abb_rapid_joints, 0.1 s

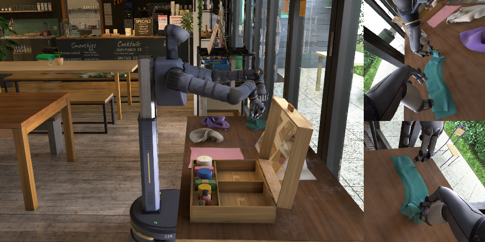R joints 77 23 -85 89 61 -74 49, 563 -22 74, -22 -8 -97, 91 34 -24, 2, tips 16 34 125, 26 50 126, 7 52 126, -10 43 56, -22 42 51. L joints 71 27 -60 58 98 -82 -65, 632 146 112, 0 0 -100, -1 100 0, 50, tips 15 -14 125, 24 -79 125, 6 -80 126, -10 -40 66, -21 -39 60. Torso joints 683. Base. Camera 45 -2206 743, 3 95 -30, 100 -3 -2
T_ROB_R: MoveAbsJ [76.6,22.5,-84.8,89.4,60.7,-73.6,48.6], vmax, fine, tool0;
T_ROB_R: g_MoveTo 1.6;
T_ROB_R: Set_thumb [15.7,34.0,125.4];
T_ROB_R: Set_index [25.6,49.6,125.5];
T_ROB_R: Set_middle [6.9,51.6,125.8];
T_ROB_R: Set_ring [-10.1,43.4,55.6];
T_ROB_R: Set_little [-21.9,42.0,50.6];
T_ROB_L: MoveAbsJ [70.7,27.5,-59.9,58.4,97.6,-81.6,-65.1], vmax, fine, tool0;
T_ROB_L: g_MoveTo 50.5;
T_ROB_L: Set_thumb [14.8,-13.9,124.6];
T_ROB_L: Set_index [24.0,-79.3,125.3];
T_ROB_L: Set_middle [6.1,-79.5,125.5];
T_ROB_L: Set_ring [-9.8,-39.9,66.2];
T_ROB_L: Set_little [-21.0,-39.5,59.6];
Set_torso [682.9];
Set_base [0.0,0.0,0.0];

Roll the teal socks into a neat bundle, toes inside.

T_ROB_R: MoveAbsJ [76.8,19.8,-84.7,83.6,62.9,-74.1,45.1], vmax, fine, tool0;
T_ROB_R: g_MoveTo 0.0;
T_ROB_R: Set_thumb [17.5,59.8,115.8];
T_ROB_R: Set_index [20.8,39.3,121.3];
T_ROB_R: Set_middle [5.2,40.3,119.9];
T_ROB_R: Set_ring [-10.2,43.0,55.7];
T_ROB_R: Set_little [-21.4,41.3,51.1];
T_ROB_L: MoveAbsJ [70.7,27.5,-59.9,58.3,97.6,-81.6,-65.1], vmax, fine, tool0;
T_ROB_L: g_MoveTo 50.2;
T_ROB_L: Set_thumb [14.9,-14.0,124.7];
T_ROB_L: Set_index [24.0,-79.4,125.3];
T_ROB_L: Set_middle [6.1,-79.3,125.8];
T_ROB_L: Set_little [-20.7,-39.5,59.7];
